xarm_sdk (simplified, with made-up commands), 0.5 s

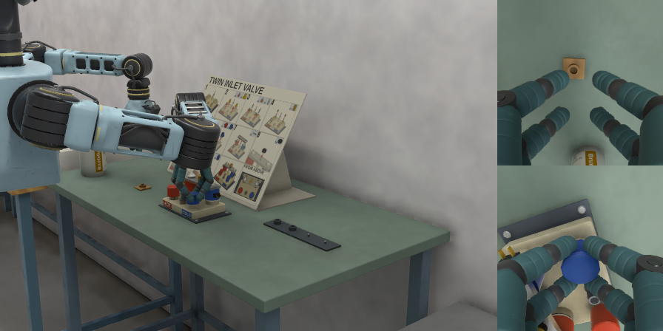R 465 13 835, 0 0 -100, -99 17 0, 4, tips 19 -10 131, 19 10 130, -19 11 131, -19 -10 130. L 441 286 904, 0 0 -100, -98 -18 0, 18, tips 18 17 131, 19 -17 131, -19 -17 131, -19 17 131. Base. Camera -226 -1439 1354, 49 83 -27, 86 -51 -1
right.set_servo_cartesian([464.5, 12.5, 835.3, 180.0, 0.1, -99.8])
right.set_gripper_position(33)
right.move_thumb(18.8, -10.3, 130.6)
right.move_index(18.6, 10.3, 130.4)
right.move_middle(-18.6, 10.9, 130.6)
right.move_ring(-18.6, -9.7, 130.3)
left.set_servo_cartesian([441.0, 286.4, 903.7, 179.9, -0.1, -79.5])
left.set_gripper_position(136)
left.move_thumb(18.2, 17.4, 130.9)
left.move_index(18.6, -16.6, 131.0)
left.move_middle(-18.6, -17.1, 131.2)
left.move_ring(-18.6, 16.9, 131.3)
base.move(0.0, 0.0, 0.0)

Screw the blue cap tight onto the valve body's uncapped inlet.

right.set_servo_cartesian([464.1, 13.0, 834.6, 180.0, -0.1, -170.6])
right.set_gripper_position(0)
right.move_thumb(18.4, 0.4, 126.1)
right.move_index(20.6, -3.6, 123.5)
right.move_middle(-16.6, -5.1, 122.6)
right.move_ring(-16.6, 5.1, 123.5)
left.set_servo_cartesian([440.9, 286.4, 903.8, 179.9, 0.0, -79.5])
left.set_gripper_position(133)
left.move_thumb(18.0, 17.9, 131.1)
left.move_index(18.6, -16.3, 131.0)
left.move_middle(-18.6, -17.8, 131.0)
left.move_ring(-18.6, 16.6, 131.2)
